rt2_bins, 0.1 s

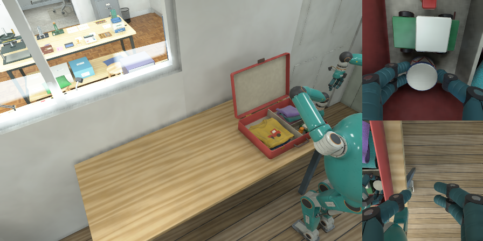R 413 -312 243, 1 0 -100, -2 -100 0, 35, tips 0 -27 146, 12 26 147, -12 26 146. L 361 -118 41, 0 0 -100, 100 -5 0, 40, tips 0 29 146, 12 -27 147, -12 -29 147. Base. Camera -330 1267 1334, 67 -33 -67, -51 -85 -9

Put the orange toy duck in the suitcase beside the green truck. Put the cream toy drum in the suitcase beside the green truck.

0 128 128 128 128 128 128 183 128 128 128 128 128 128 128 128 128 128 128 128 128 128 129 168 128 129 128 128 126 128 128 126 128 128 128 128
